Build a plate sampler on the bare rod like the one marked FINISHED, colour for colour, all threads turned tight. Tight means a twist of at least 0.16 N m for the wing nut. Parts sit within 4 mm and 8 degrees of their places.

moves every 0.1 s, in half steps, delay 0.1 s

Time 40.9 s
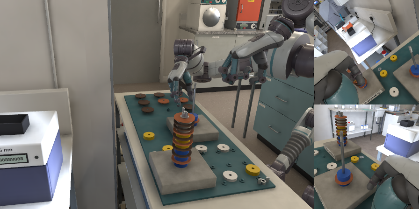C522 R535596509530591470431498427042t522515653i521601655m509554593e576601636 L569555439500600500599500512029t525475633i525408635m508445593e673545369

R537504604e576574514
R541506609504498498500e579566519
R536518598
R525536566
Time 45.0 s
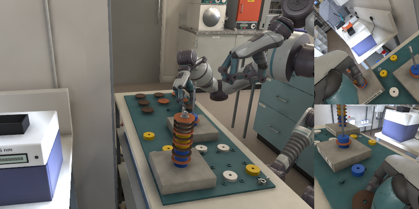C522 R543614535531591471432500427032t521521653i522592654m509555580e605630639 L569555439500600500599500512029t525475633i525408635m508445593e673545369

R498458496
R497434490
R492416473e429446497
R484412450
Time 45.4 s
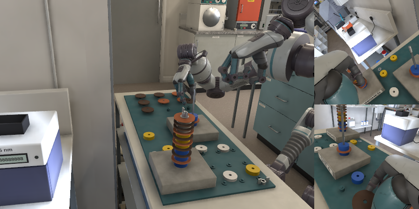C522 R543604533531591471432500427032t521521653i522592654m509555580e600626639 L569555439500600500599500512029t525475633i525408635m508445593e673545369

R476416430
R473420420
R476428422
R479438432e435398491
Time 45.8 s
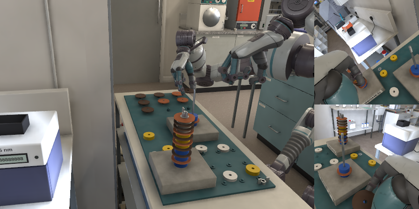C522 R538587519531591472432501427032t521521653i522592654m509555580e581607638 L569555439500600500599500512029t525475633i525408635m508445593e673545369

R481446440
R482454449e461408497
R487464459e475412504
R489470468e481436499
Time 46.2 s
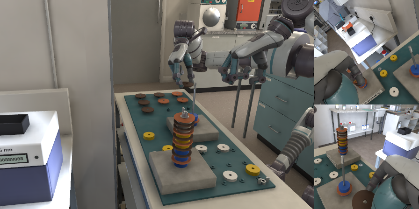C522 R534576508531591473432501427032t521521653i522592654m509555580e569584637 L569555439500600500599500512029t525475633i525408635m508445593e673545369

R489472470e476480478
R487474469t501507499e468524455
R487472466e460546435
R487464456e449558408
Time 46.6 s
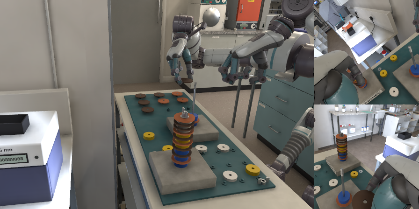C522 R532571502531591471432500427031t521522653i522592654m509555580e564578633 L569555439500600500599500512029t525475633i525408635m508445593e673545369

R486454446e442550391
R488452440e445524393
R507466441
R522484447499500502500
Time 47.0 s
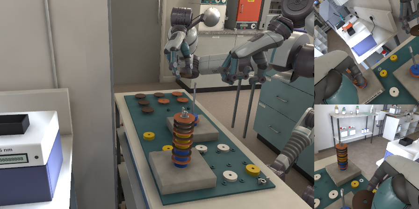C522 R529562491531591471432500427031t521522653i522593654m509555580e553587614 L568555439500600500599500512029t525475633i525408635m508445593e673545369

R519500467
R503508485
R496512495
R497510498
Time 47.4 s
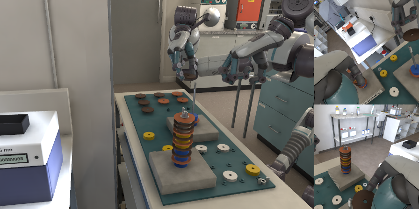C522 R532562485531591471432500427031t521522653i522593654m509555580e550588606 L569555439500600500599500512029t525475633i525408635m508445593e673545369

R500506497
hold
hold
hold
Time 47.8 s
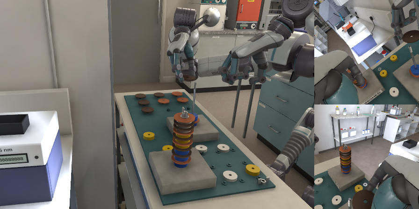C522 R532563484531591471432500427031t521522653i522593654m509555580e550588606 L569555439500600500599500512029t525475633i525408635m508445593e673545369

R513500492501500498500
R524500483
R532498476500500497500
R529498479
R522500486
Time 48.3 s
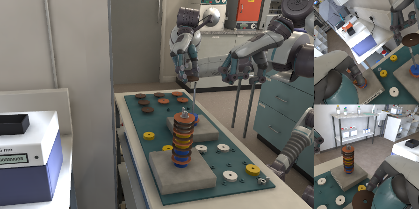C522 R536563481532590471432501427031t521522653i522593654m509555580e549589603 L569555439500600500599500512029t525475633i525408635m508445593e673545369

R513500492
R505504493
R501508496
R498510496
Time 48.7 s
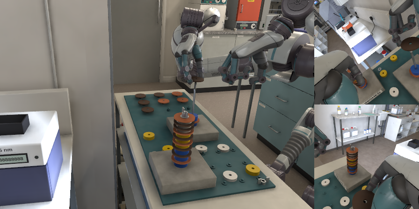C522 R539563479532590471432501427031t521522653i522593654m509555580e548589601 L569555439500600500599500512029t525475633i525408635m508445593e673545369

R498508496
R498506496
R500506497
hold
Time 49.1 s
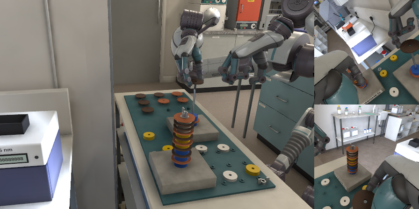C522 R539565478532590471432501427031t521522653i522593654m509555580e548590601 L569555439500600500599500512029t525475633i525408635m508445593e673545369

R500502500
hold
Rt502506499
hold
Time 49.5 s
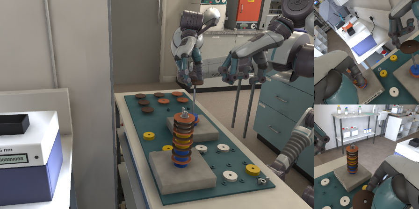C522 R539565478532590471432501427031t522522653i522593654m509555580e549590601 L569555439500600500599500512029t525475633i525408635m508445593e673545369

R500504500
R500512500
R500532500
R500554500
